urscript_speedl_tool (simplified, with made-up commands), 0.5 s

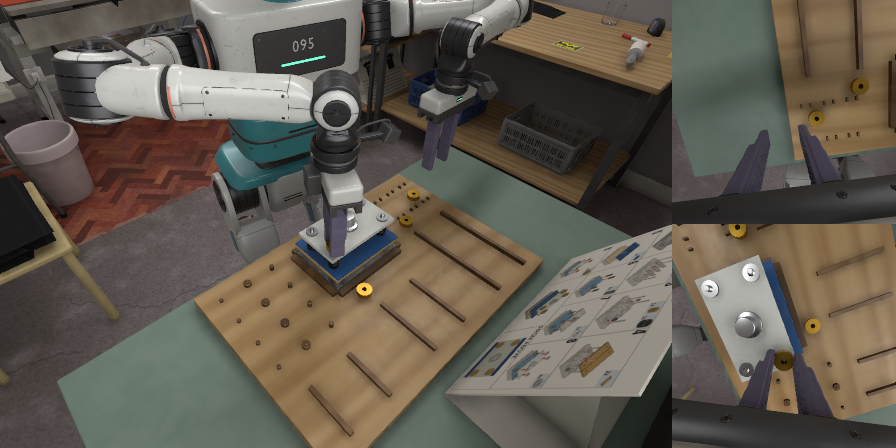R 4 500 477, 0 100 0, 25 0 -97, 27. L 228 516 752, 0 100 0, -74 0 -68, 42. Base. Camera 619, 1 69 72, 100 -1 0

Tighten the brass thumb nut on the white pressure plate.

right: speedl(in_tool([0.000, 0.000, 0.000, 0.00, 0.00, 0.01]), a=5)
right: rq_move(172)
left: speedl(in_tool([0.000, 0.000, 0.000, 0.00, 0.00, 0.00]), a=5)
left: rq_move(171)
set_base([0.000, 0.000, 0.000])
